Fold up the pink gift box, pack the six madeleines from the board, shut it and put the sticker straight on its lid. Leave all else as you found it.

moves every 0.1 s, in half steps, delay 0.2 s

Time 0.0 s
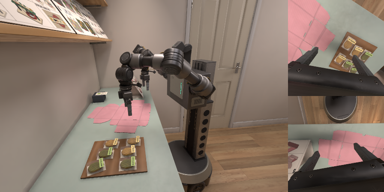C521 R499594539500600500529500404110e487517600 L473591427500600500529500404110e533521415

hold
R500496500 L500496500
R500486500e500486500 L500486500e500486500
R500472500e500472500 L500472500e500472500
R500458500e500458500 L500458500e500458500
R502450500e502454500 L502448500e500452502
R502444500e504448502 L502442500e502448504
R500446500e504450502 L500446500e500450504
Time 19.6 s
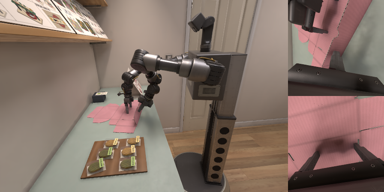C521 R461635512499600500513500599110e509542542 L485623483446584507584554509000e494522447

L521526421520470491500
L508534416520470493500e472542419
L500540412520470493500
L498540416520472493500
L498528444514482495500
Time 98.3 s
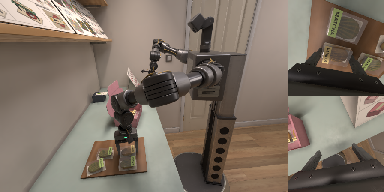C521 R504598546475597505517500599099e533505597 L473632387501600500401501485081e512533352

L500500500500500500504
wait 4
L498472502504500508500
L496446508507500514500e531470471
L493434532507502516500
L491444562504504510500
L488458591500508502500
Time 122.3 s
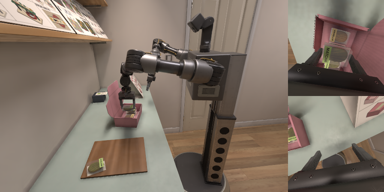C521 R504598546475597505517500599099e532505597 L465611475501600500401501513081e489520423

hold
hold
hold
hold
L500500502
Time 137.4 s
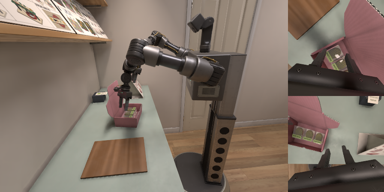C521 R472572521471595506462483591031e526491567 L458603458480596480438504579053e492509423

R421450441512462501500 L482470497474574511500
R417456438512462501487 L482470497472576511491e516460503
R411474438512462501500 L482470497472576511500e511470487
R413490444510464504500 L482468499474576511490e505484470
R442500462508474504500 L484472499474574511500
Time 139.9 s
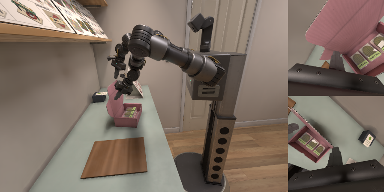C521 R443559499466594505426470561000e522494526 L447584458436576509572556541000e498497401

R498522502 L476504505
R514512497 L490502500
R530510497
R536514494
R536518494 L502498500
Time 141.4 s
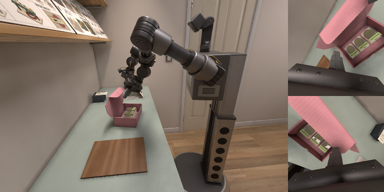C521 R460581498467594504426471561000e519497540 L464580454436577509573556540000e502490401

R482534505 L475418481e542462458
R482528507 L468424489
R486518505 L476452497
R494510504
hold
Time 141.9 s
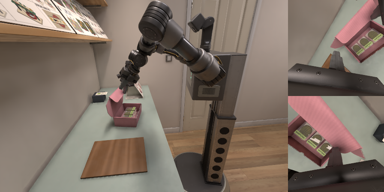C521 R456590499467594504426471561000e516503540 L459561448437577509573555540000e512481389

R500504502500500500500
hold
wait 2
L498500504
hold
hold
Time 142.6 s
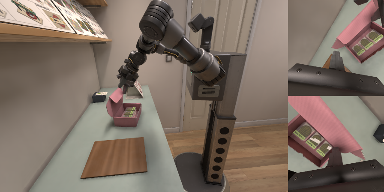C521 R456590499466594504426471561000e516504540 L459560448437577509573555540000e512480388

hold
R512472497 L488504503505496486514
R524442493 L476506505509494470526
R520418491 L470506505512494461500
R508418494500500500520 L474506505512494461538
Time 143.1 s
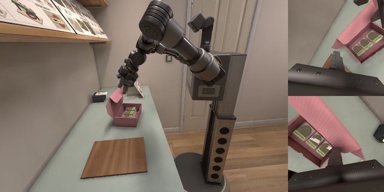C521 R456589499466594504426471561000e516503540 L458560449439578509574553541000e512481388

R496416498 L474506503512494461500
R490424502500500498540 L474506505512494461522
R483444513494504494529 L476504507510494462500
R477464521488508493533 L478506509510494464523
R473486529484510491500 L470508511507494474500
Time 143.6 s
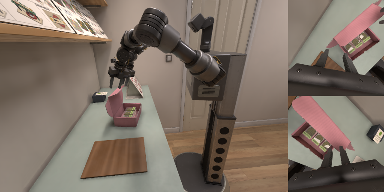C521 R458569498466594504426471561030e522491539 L451562450467593515584522549052e508486389

R473496531483510489524 L461512516503496486536
R473502531483510487500 L457514518
R475502529481510489525 L461514518
R475502527481510489500 L474510511500500500500
R477500527484508491500
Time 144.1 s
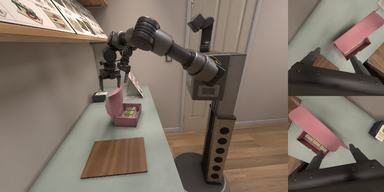C521 R452565504475597495429485569083e521493543 L443564453485597519585502553102e502491399

R485498517490506492500
hold
hold
hold
hold
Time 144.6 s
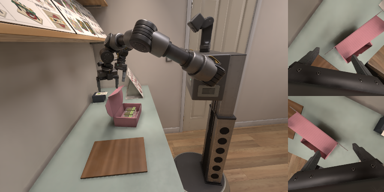C521 R447565509481597485433499574102e519497545 L440565454486597519585502553102e500492403

hold
R500500502
R500500504
hold
hold
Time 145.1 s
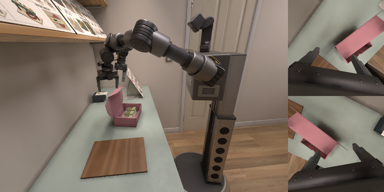C521 R447565509481597485433498574102e519497545 L440565454485597519585502553102e500492403

hold
R498534502 L498534502
R496566504500498502500 L498564504
R498572504 L500572502
R500552502 L502552502
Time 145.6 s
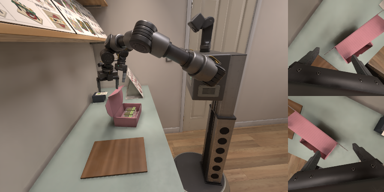C521 R447569509481597485433498574102e518498546 L440569454485597519585502553102e500493403

R506538500 L506536500
R508534500 L508532500e496514492
R502532500 L502532500e496514496
R496532502500502500493 L496532500502498500493e494514498
R496530502498512498500 L496530500502488498500e494518494
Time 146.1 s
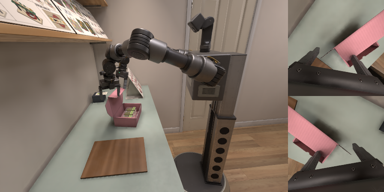C521 R448581510480597485432498574102e516505551 L441581455485597519585502553102e497500400

R502526504496524496490 L500526496504476496490e494518490
R506522504494530496500 L506522496504470496500
R508520504494530496496 L508520494506470494496
R510514500494528496500 L510512496506472494500
R510504500494528494496 L510504498506472494496
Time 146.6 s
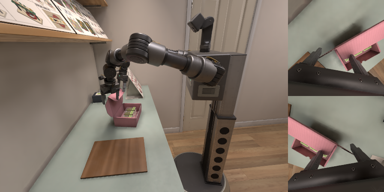C521 R448587510480597485445502583085e514509553 L441587454485597520575499566085e495504399

R510498498492528494500 L510498500506472494500
R512498497492530496494 L512498499506470494495
R512496495492532496500 L512496501508468494500
R512496493492534494495 L512496505508466494494
R510494492490534494500 L512496505508466492500
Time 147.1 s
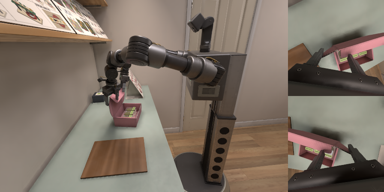C521 R451588510480597484467509594075e514511557 L443588454485597521557491582076e495506395

R510496492490534494493 L512496505508466492494
R508496490490534494500 L510494508510466492500
R507496488488534493494 L511494512510466492494
R507496486488534493500 L511494512510466490500
R507496486488532493488 L511496514510468490487
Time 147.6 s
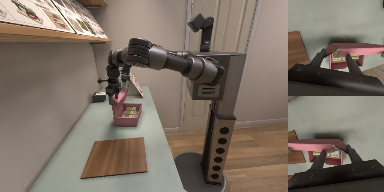C521 R453587508479596481495518598059e514513560 L446587455485596524530482594060e495508392

R505498482492526494500 L509498518508474494500
R503500478494518496489 L509502522506482496489
R501502472494510498500 L507502528506490496500
R497502476 L503502524
R497502484498502500500 L501502518
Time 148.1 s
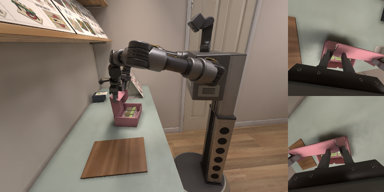C521 R454586504479595478518525595036e514515560 L448586459485595526508474596036e495510391

R497502486
hold
hold
R523510483498492502500 L526510511504508502500
R549518478498484504503 L554518508502514504500
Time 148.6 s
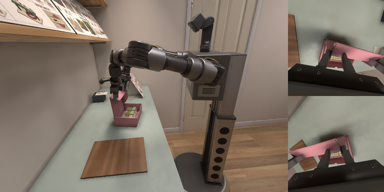C521 R454586503479595479520525595037e513515559 L449586460486596526506475597038e495510393

R565528477500482502500e503506530 L568528507500518504500e509504470
R557532481504482502495 L560532505498516502500
R543530484504480500500 L544530508496520500500
R529526483502478498500 L532526509496522500500
R523524483500476498500 L526524509498526498500
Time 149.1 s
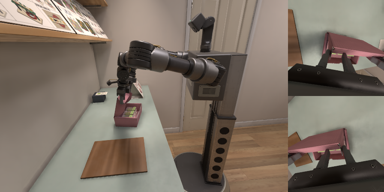C521 R466590501479596481509522597039e514516564 L460590458485596525516478596038e496510388

R523524483500472498500 L526524509500528498503
R523526483500468500500 L524526509500530500500
R523528485502466500500 L524528509498534500500
R525528487502464502500 L526528505498536500493
R525526487502464502503 L526526507498536502495
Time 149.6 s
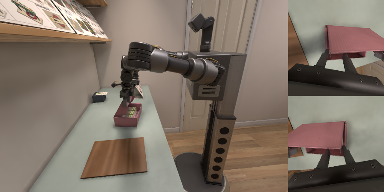C521 R473596500484597482490517598039e514517564 L467596457489597522535484592044e496511387

R523526487500464500500 L526526507500536502500
R521524487500464500500 L522524507500536500506
R519524487500464500495 L520524507500536500500
R519524487500464500497 L520524507500536500514
R517524485500466500500 L520524507500534500500
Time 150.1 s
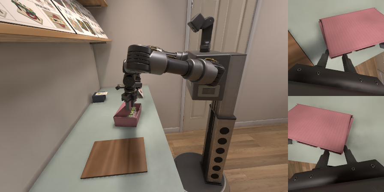C521 R478602501488598483465512593045e514519565 L472602456493598519558488581041e495513387

R516524491500468500500 L518526503500532500486
R514524489500470500500 L516524505500530500500
R514524489500470498504 L516524507500532498490
R515526487498468498500 L516528509500534496500e494506510
R515530487496464496500 L517530511502534496503
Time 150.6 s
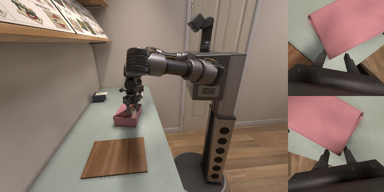C521 R482608501493599485444509582050e513521564 L476608454497599517575491565047e494516388

R511526485494472498500 L513526511504528498500
R509518486494482500500 L511518512
R514506497 L512506497506512500500
R523494513494492500506 L517494481506508500505
R531470527 L523470467
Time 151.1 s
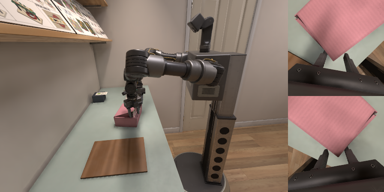C521 R485614501497599485431509572049e512524563 L479614453501599515585491551050e493518390

R538448534498496500516 L528448459504502498508
R539428532 L530430457
R537420528500498500507e528438539 L530424455500502500492
R519430515504488502500 L515430441
R498442500508478504507 L499440426500500500480
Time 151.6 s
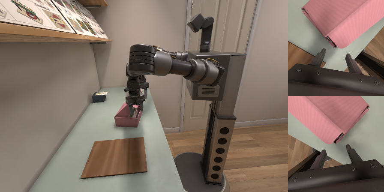C521 R493603508497598483429510569070e516518573 L484603445502598518587489549064e499513379

R477454483512468505500 L482450411e553476430
R467458475514466507507 L478460411500500498500
R463460474514464509500 L483474439
R463460476512464509506 L495490476
R463460478512462509500
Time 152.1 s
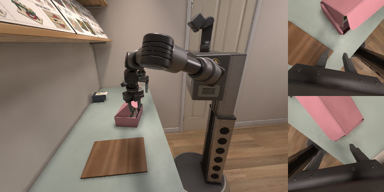C521 R490590506495599490415501553085e519505568 L483590426502598518587489548044e510506363

R463462480514462509507
R467466477515462511500
R471474471513466511506 L500500498
R470488457510476508500
R465500439506486504506
